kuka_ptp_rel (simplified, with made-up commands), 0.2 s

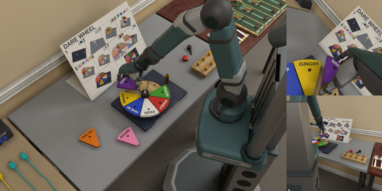R joints 11 14 134 -3 3, 499 -70 98, -3 3 -100, 97 -23 -3, 62, tips 16 -6 124, 16 98 126, 7 45 63. Torso joints 566. Base. Camera 154 829 1224, 18 -59 -78, -96 -29 -1

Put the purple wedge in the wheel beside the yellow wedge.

GRIP(47.3)
SET_thumb({thumb_x -1.7, thumb_y -0.2, thumb_z 0.0})
